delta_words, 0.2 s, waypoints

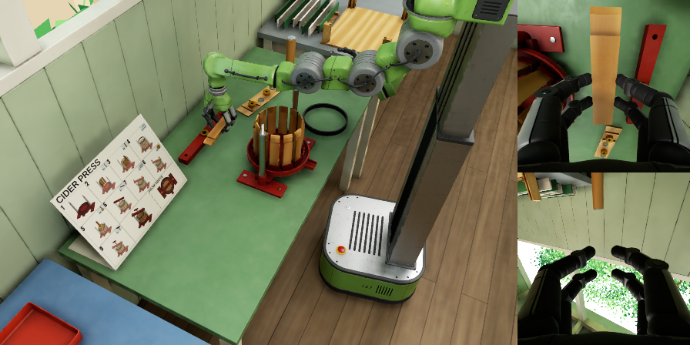R 303 958 1504, -58 1 82, -82 1 -58, 20, tips 18 -18 147, 18 18 147, -18 18 147, -18 -18 147. L -136 1064 1220, 0 100 0, -90 0 44, 27, tips 18 22 146, 18 -22 146, -18 -22 146, -18 22 146. Base. Camera 1228, 0 73 68, 100 0 0

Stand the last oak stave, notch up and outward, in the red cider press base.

R up 55 tipaway 0 open 1t500500500i500500500m500499500r500500500 L up 56 away 1 ccw 1 close 15t500492498i500512496m500512497r500488497 B501500500
